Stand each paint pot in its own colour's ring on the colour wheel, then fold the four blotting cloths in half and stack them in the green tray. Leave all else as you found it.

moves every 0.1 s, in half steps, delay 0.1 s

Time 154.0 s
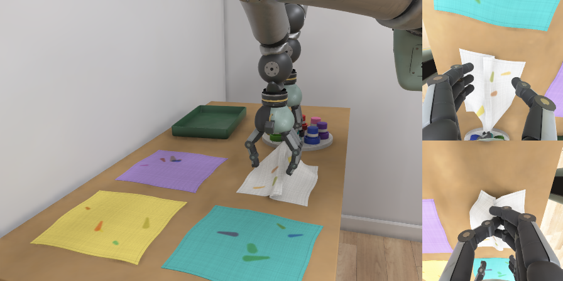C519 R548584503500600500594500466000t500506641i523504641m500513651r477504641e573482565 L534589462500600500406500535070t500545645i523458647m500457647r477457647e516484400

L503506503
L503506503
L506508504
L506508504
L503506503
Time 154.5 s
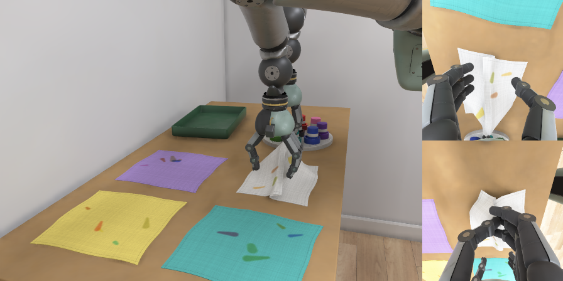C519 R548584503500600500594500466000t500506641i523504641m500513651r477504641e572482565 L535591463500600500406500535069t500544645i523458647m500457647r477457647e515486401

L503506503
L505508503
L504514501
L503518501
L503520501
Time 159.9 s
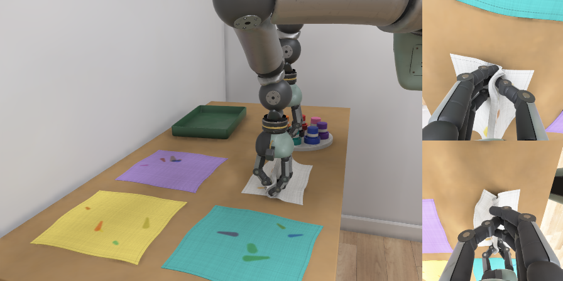C519 R548584503500600500594500466000t500505641i523504641m500513651r477504641e572482565 L535605463500600500406500535000t500510645i523501645m500493648r477502645e513494405

L503492501
L502488499
L502484499
L502480499i500502499
L501476497
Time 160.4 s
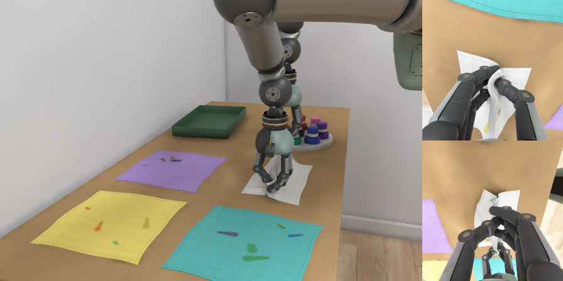C519 R548584503500600500594500466000t500506641i523504641m500513651r477504641e572482565 L535601463500600500406500535000t500509645i523504644m500492648r477504645e514492404

L501472497
L502470499r500502499
L502468499
L501466497
R503496501 L499466498
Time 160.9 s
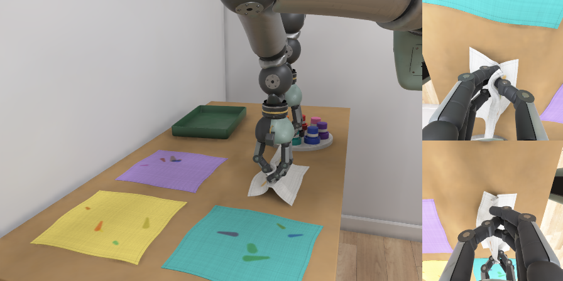C519 R548584503500600500594500466000t500506641i523504641m500513651r477504641e572482565 L535594462500600500406500535000t500508645i523504644m500491648r477504645e515487401

R502492499 L502466499
R502486499 L502466499
R503480501 L502466499e507476496
R503474501 L502466499
R503470501e508468497 L503466501
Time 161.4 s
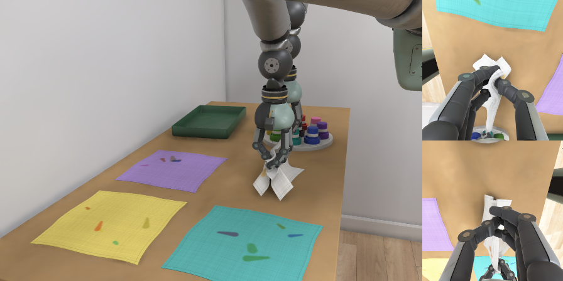C519 R548580503500600500594500466000t500506641i523504641m500513651r477504641e573479565 L534585462500600500406500535000t500508645i523504644m500491648r477505644e517482399

R501466502e510454492 L501466502
R499466503e509464497 L499466503
R495468504e508476499 L496468506
R492470507 L490468508
R488470508 L488470508
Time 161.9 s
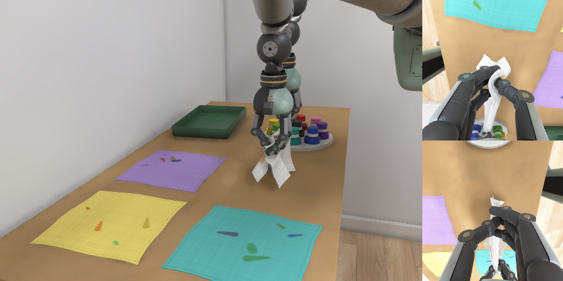C519 R546571503500600500594500466000t500506641i523504641m500513651r477504641e576470564 L533576463500600500406500535000t500508645i523504644m500491648r477505644e518477397

R486472509 L486472509
R484474510 L484474510
R482474510 L482474510
R483476512 L483474512
R481476513 L483476512e505474509
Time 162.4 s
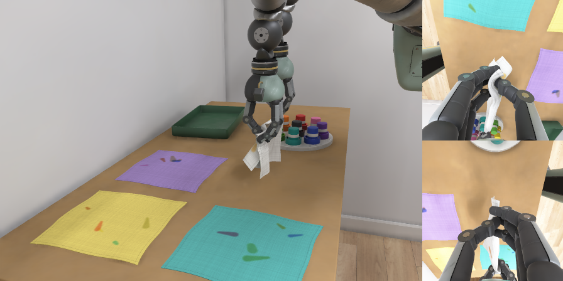C519 R541564506500600500594500466000t500506641i523504641m500513651r477504641e578467565 L528569465500600500406500535000t500508645i523504644m500491648r477505644e520473397

R482476510 L483476512e508464512
R484476510 L482476510e508472510
R486480509 L486478509
R488482508 L488482508
R490484508 L490484508
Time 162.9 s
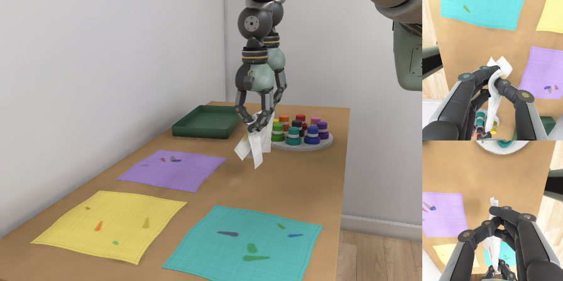C519 R536559508500600500594500466000t500506641i523504641m500513651r477504641e579464565 L523564468500600500406500535000t500508645i523504644m500491648r477505644e521467399

R492486507 L491486505
R495490504e502488493 L495490504
R499494503e504486492 L497492503
R501496502e503490495
hold
